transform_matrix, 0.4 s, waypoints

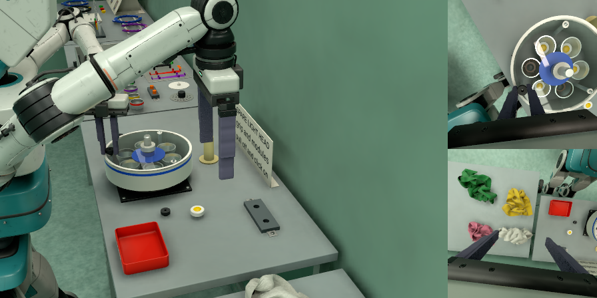R 462 -423 403, 0 0 -100, 0 100 0, 128. L 302 182 122, 1 -1 -100, 96 -28 1, 24. Camera 246 -1251 866, 24 85 -47, 96 -27 0
right matrix: -1.000 0.001 0.001 0.462 0.001 1.000 0.001 -0.423 -0.001 0.001 -1.000 0.403; gripper: 0.128
left matrix: 0.284 0.959 0.005 0.302 0.959 -0.284 -0.005 0.182 -0.003 0.006 -1.000 0.122; gripper: 0.024

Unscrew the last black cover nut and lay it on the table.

right matrix: -1.000 0.001 0.001 0.462 0.001 1.000 0.001 -0.423 -0.001 0.001 -1.000 0.404
left matrix: 0.833 0.553 0.000 0.303 0.553 -0.833 -0.007 0.182 -0.003 0.006 -1.000 0.122; gripper: 0.039
